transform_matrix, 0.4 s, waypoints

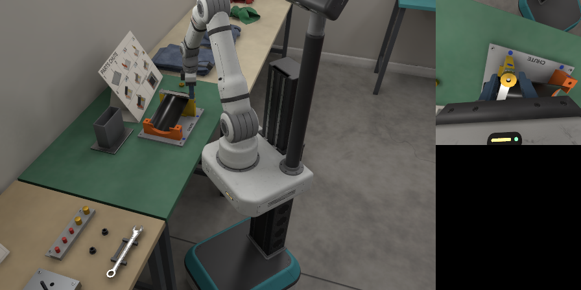R 1 -465 140, 0 0 -100, 49 87 0, 40. Base. Camera 688 864 1134, -40 -64 -66, -85 53 0
matrix: -0.872 0.489 0.002 0.001 0.489 0.872 0.001 -0.465 -0.001 0.001 -1.000 0.140; gripper: 0.040
base: 0.000 0.000 0.000

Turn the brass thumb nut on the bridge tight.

matrix: -0.890 -0.455 0.000 0.001 -0.455 0.890 0.001 -0.466 -0.001 0.001 -1.000 0.140
